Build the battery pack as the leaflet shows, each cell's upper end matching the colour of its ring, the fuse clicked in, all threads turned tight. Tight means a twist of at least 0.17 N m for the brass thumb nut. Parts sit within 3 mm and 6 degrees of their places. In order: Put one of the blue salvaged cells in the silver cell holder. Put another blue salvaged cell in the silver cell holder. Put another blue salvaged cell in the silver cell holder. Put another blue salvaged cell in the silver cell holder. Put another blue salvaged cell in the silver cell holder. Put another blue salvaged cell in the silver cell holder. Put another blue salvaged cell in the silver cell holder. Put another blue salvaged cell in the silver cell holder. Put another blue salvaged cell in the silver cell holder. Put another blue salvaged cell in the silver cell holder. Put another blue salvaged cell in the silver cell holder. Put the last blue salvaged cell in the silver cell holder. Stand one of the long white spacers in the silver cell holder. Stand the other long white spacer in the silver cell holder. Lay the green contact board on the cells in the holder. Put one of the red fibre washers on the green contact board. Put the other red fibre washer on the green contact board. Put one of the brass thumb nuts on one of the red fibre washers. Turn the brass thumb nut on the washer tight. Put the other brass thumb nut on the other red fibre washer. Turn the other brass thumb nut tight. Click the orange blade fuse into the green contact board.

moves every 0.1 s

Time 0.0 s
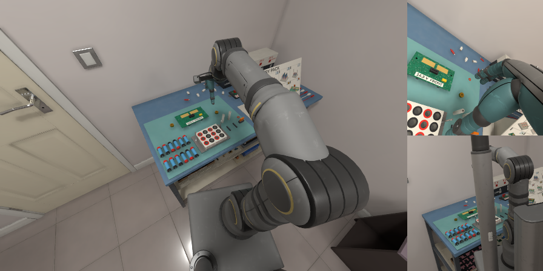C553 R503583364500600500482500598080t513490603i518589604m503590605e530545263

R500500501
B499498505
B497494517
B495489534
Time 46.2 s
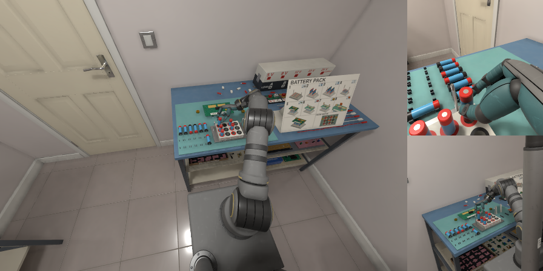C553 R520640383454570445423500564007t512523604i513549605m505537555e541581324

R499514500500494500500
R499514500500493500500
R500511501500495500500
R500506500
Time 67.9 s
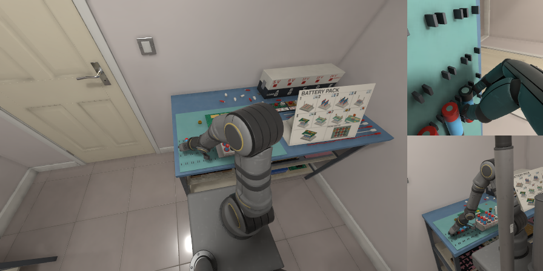C553 R473657351500573568403518482007t512523605i513550606m505537562e520550290

Rt501515496i502488495
Rt501513497i502489497m500500497
R500499500t500507498i501494498m500500497
R500493500499501501500
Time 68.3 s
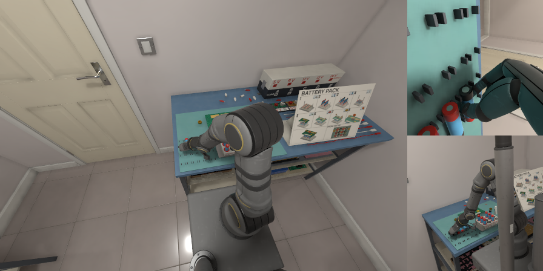C553 R473657351501573568403518482006t513525605i513550606m506537559e520550290

R501485500497502502500i501493498m500500497
R505473501492504504500
R511465501487508507500
R519461501482512508500
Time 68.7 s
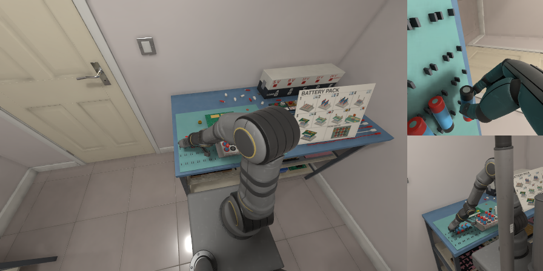C553 R475649351500579562402511485006t512524605i513550606m506537556e524547284

R524460500478514510500t501508498i501491497
R530461500475515510500t501510498i501490497m500500499
R535465498474516511500t501511497i502489496m500501498
R539469498473516511500t501513497i502488496
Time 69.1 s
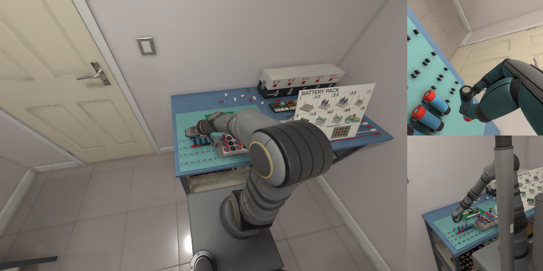C553 R485635350498593536400496503006t512524605i513550606m506537555e528545274

R540474498473516512500i502487495m500501498
R542478498473516512500i502487496
R544483497473517512500
R545487497473517511500t502513496
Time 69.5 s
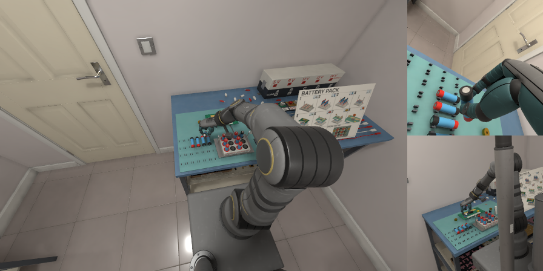C553 R500626348487599505405486527007t512525605i513550606m506538553e530545273

R546490497474516511500
R547492498474516512500
R548493497474516512500
R549496497474516512500
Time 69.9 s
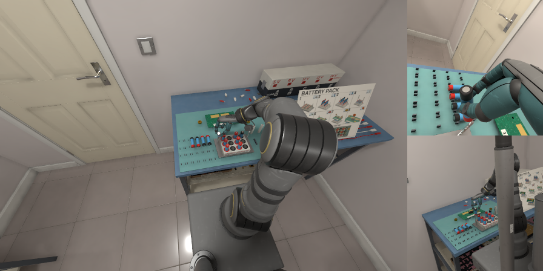C553 R517622345470592476416486552006t513525605i513550606m506538553e534546281

R550499496475516511500e521509525
R546511496475516511500
R537528497475515511500t501511497i502489496
R523539498479512510500t500508498i501492497
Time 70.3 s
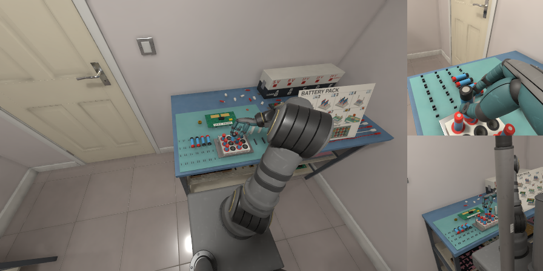C553 R533626343450575456430495571006t513525605i513550606m506538553e542551291

R511539500487508506500t500507498m500499501
R504529500t501509498
R500515500t501510498i501490497
Rt501509498i501491498
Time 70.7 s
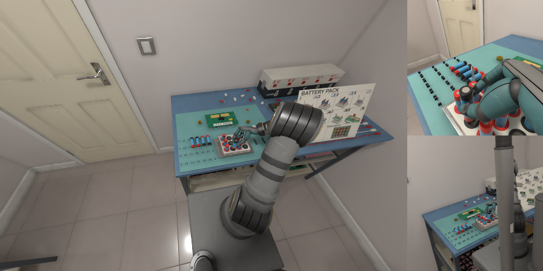C553 R536637343443566452435499576006t512524605i513550606m506537554e547556299

Rt501507498i501493498m500500501
hold
Rm500500502
R500501502500500499500
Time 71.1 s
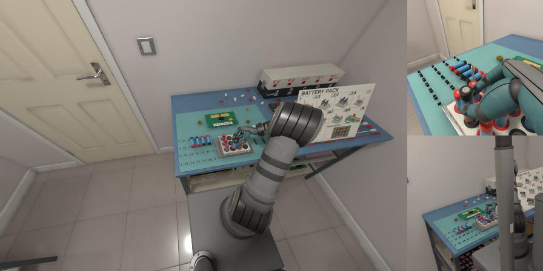C553 R536637343443567452435500576007t512524605i513550606m506537555e547556299

R499503503501500498500
R499508502
R499511501501500498500
R500511500504500494500
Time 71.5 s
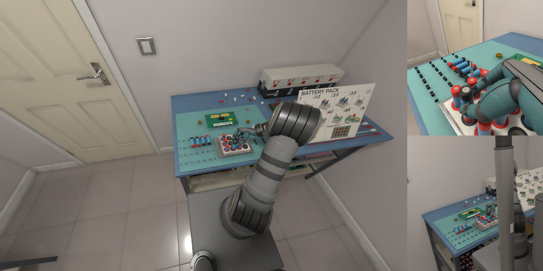C553 R535640343445569453435500576007t512524605i513550606m506537556e547557300

R499509499509500489500
R498507498513500486500
R498506498514500484500
R498507499513500485500t501508499i501492498
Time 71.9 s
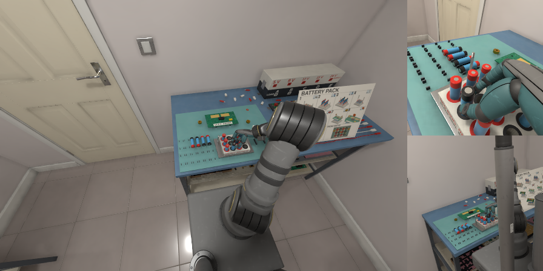C553 R535644343459584465435500576007t512524605i513550606m506537556e543553295

R499507499511500486500i501493498
R499505499507500491500
R500502500t501507498
hold
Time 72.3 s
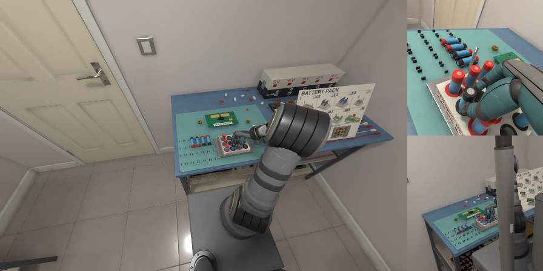C553 R535646343468591473435500576006t513525605i513551606m506537556e540550290

hold
Rt500504499i500496499
R500501500500500501500t500500501i500501500
Rt500499500
R500498500500500500500t500499500i500502500
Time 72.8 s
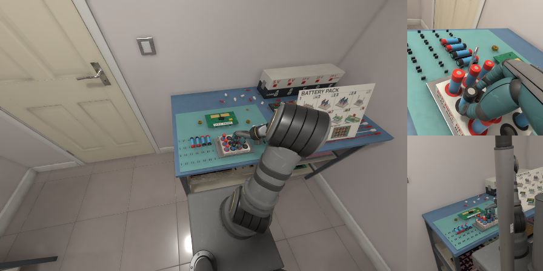C553 R535646343467590473435500576008t513523605i513552606m506537556e540550290

R500487500500499499500t500498500i500502500
R498473501499497499500t500497500i499503500
R488461505497490499500t500496499i499506499m500500502
R475457509494483499500t500499499i500504499m500499503
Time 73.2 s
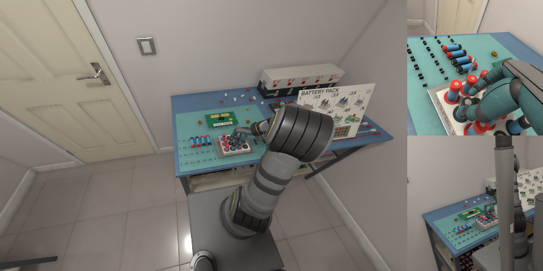C553 R535640343469591471433501575012t512521605i513554606m506537556e538548286

R457469515491476499500m500499503
R444486519490472499500t500502500m500499503
R438507521489470498500
R438521520490470498500i500499500m500500502
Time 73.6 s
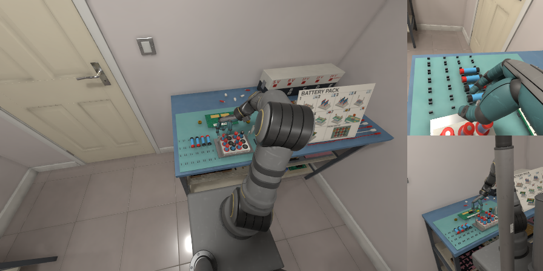C553 R516630349486586451411511545013t513521604i513558605m506536560e534551295

R439530519490470498500
R440533519490471499500
R439534519490471499500m499501501
R440534519491473499500
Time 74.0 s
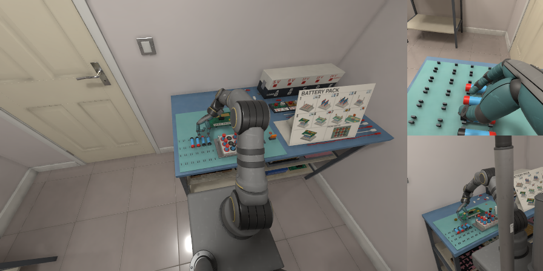C553 R494642356509578438402516506012t513522605i513557605m506536561e526568316

R452531514493478499500e462564533
R467526509495485499500e467553519
R483516504
hold
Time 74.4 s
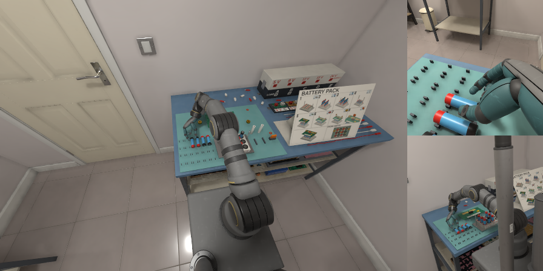C553 R480652360525573436403518482012t513522605i513557605m505537562e514589325

hold
hold
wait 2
R501499501
R502499501
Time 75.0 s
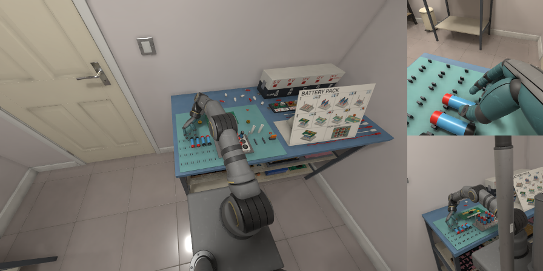C553 R479652360525573436403518483012t513522605i513557605m505537562e513589326

hold
hold
hold
R500505500
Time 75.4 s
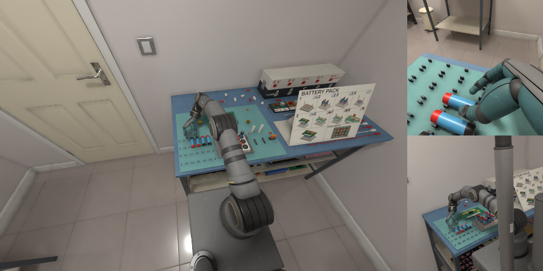C553 R480652360525573436403518483012t513522605i513557605m505537562e514589326

R500511500499500500500
R500514500
R501512500t500503500i500498500
R501507500t500505500i500495500
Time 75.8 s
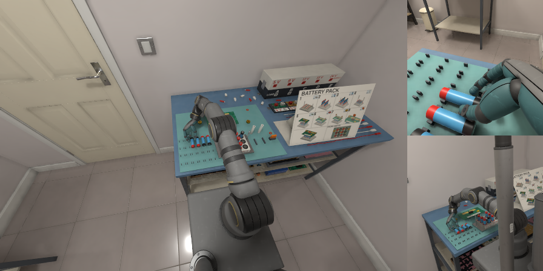C553 R480657360525573436403517482010t513523605i513556605m505537562e513592327

R501502500501500500500t500505500
R500500500t500505500i500495500
Rt500501500i500499500
Rt500505498i500495498
Rt500510497i501492497m500500497
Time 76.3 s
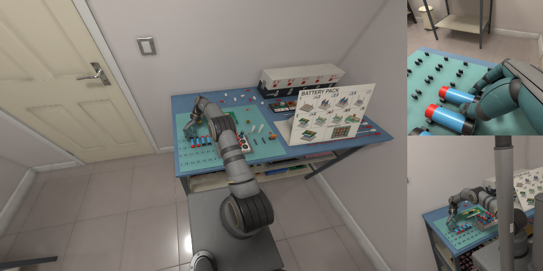C553 R480657360525573436403518483007t513525605i513552605m505537562e513592327

Rt501512496i502490497
hold
Rm500500497
R500499499
Rm500500497
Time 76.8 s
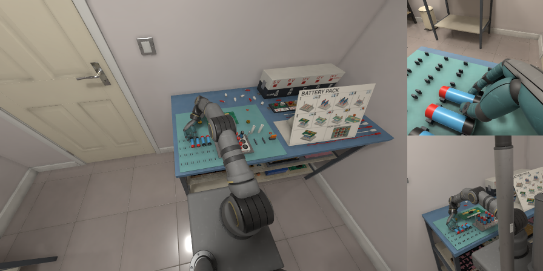C553 R480657360525573436403518483005t513526604i514552605m505537558e513592326

hold
Rm500500498
hold
Rm500500498
R500496500
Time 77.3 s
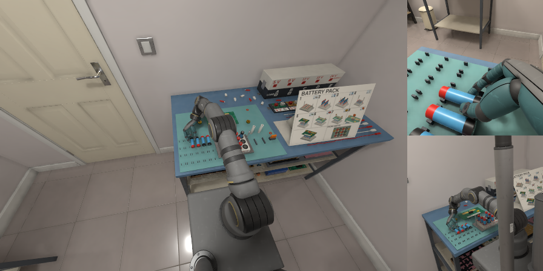C553 R480657360525573436403518483006t513526604i514551605m505537555e513592326

R500490500501499501500
R503479499504498503500m500501498
R510468498509495507500t501509498i500492498
R520458496515492511500t501505499i500495499m500500499
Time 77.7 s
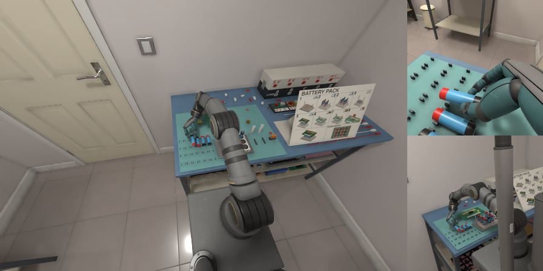C553 R481651360523577441403515481005t513527604i513552605m505538553e514585324

R529453495520490514500t501504499i500496499m500500501
R536453494522488515500t501505499i501494498m500499502
R541458493522488516500t501506499i501493498
R545466493522488516500t501508498i501492497
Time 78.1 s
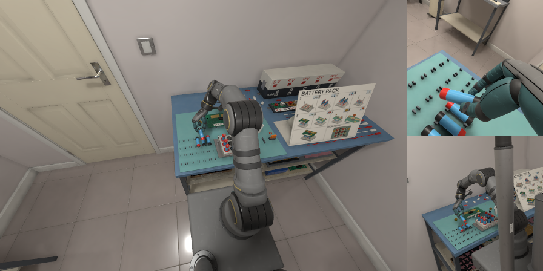C553 R493635359513594467405503469006t513526604i513552605m505537554e522564312

R548472493523488516500t501509497i501492497m500501499
R550478493523487516500t501510497i502491497
R552483492523487516500t501510497i502490497
R553488492523487516500t500508498i501492498
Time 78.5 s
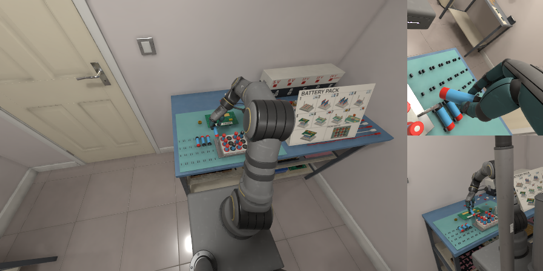C553 R513625356492600502412494452005t513527604i514552605m505538553e531554299

R553491493523488516500t501509497i501491497
R554492493523488516500t501508498
R555493493523487516500t501505499i501495499
R557496493523487516500t500504499i500496499m500500501
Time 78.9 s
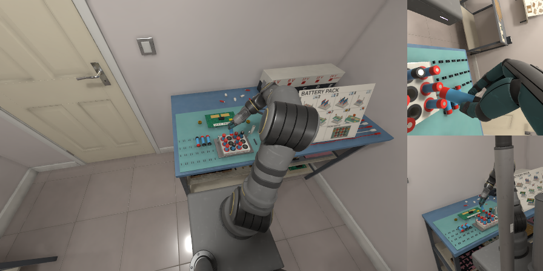C553 R532622354469591528422493437006t513526604i513552605m505538553e538551293

R558500494523487516500m500499502e527508505
R552512495522488516500e531513511
R539529496521489515500m500500502
R524539498517491512500
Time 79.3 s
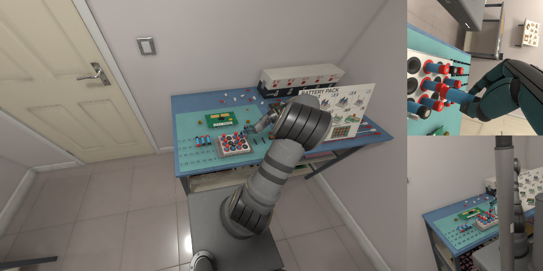C553 R549628353447572545434498425006t513526604i513553605m505537555e548555296

R511539499m500500501
R503528500504498502500t500506498i501494498
R500514500t500507498i501492498m500500499
R499504500t500506498i501494498
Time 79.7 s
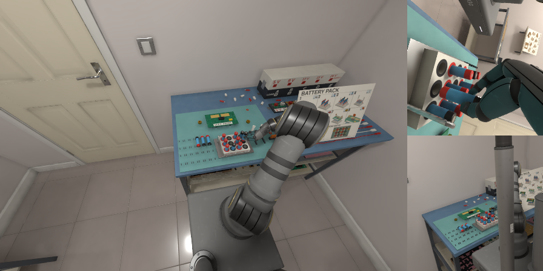C553 R551637353443567548436500423005t513526604i513552605m505537555e553560301

Rt500504499i501496499
Rm500500501
hold
hold
R501501500
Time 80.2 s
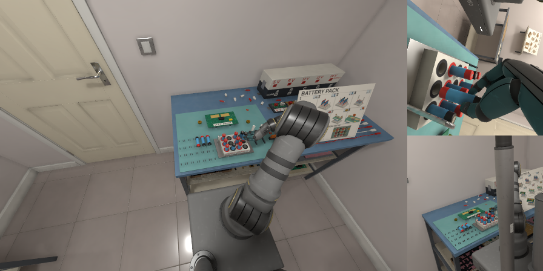C553 R551637353443567548436500423006t513526604i513552605m505537556e553560301

R501503500499500500500
R501507500
R501510500
R501513500500497500500
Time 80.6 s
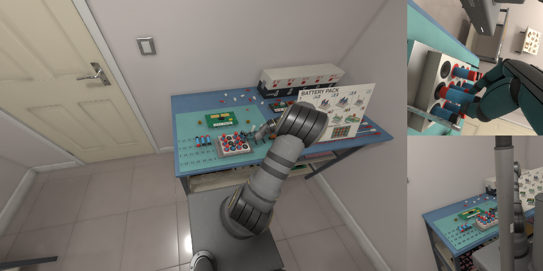C553 R551639353443567547436499423006t513526604i513552605m505537556e554561302

R501514501500495500500
R500514501500493499500
R500513501500494499500
R500509501
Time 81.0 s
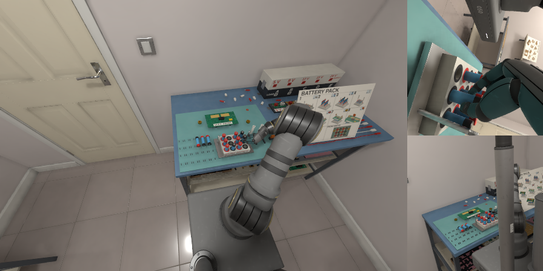C553 R551645353440568543442500419006t513526604i513552605m505537556e555564305

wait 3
Rt500502500i500498500
Rt500501500i500499500
Rt500499500i500501500
R500498500t500498500i500502500
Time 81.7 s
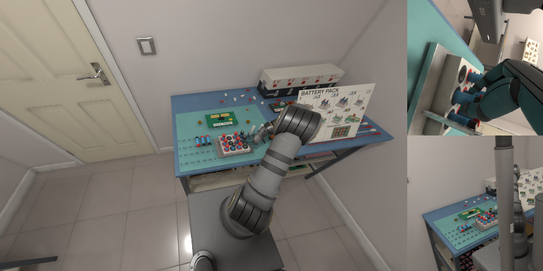C553 R551646353440568542443500418007t513525605i513553606m505537556e555565306

R500487500499500500500t500497500i500502500
R498474500497501498500i500502500
R488463502491505493500m500500502
R476461504485509488500i500501500
